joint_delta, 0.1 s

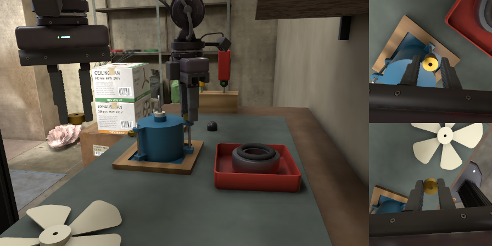R joints 101 50 -128 113 -59 -5 -151, 409 -236 1026, 1 0 -100, -86 -51 0, 22. L joints 91 -5 -135 65 -48 19 -161, 526 4 967, 0 0 -100, 55 -83 0, 33. Torso joints 930. Base. Camera 656 -604 1131, -22 93 -29, 98 22 -3

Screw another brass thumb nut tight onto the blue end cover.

R500500500500500500501478 L490513525501482479575500 B500500500
